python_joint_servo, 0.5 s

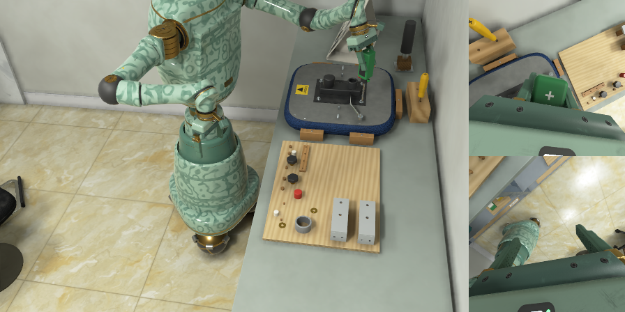R joints 94 87 -90 123 121 -106 69, 359 -406 202, -1 0 -100, 0 -100 0, 110. L joints 75 13 -33 70 82 -125 57, 669 167 292, 40 -11 -91, -26 -97 1, 42. Torso joints 331. Base. Camera 1262 -1475 1367, -45 60 -66, 83 56 -6
right.servo_j([1.633, 1.521, -1.575, 2.145, 2.119, -1.842, 1.205])
right.gripper.move(0.110)
left.servo_j([1.311, 0.230, -0.570, 1.220, 1.426, -2.185, 0.991])
left.gripper.move(0.042)
torso.move(0.331)
base.move(0.000, 0.000, 0.000)

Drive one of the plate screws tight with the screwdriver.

right.servo_j([1.632, 1.522, -1.576, 2.142, 2.116, -1.838, 1.198])
left.servo_j([1.315, 0.227, -0.572, 1.216, 1.425, -2.187, 0.993])
left.gripper.move(0.001)
base.move(-0.012, -0.005, 0.123)
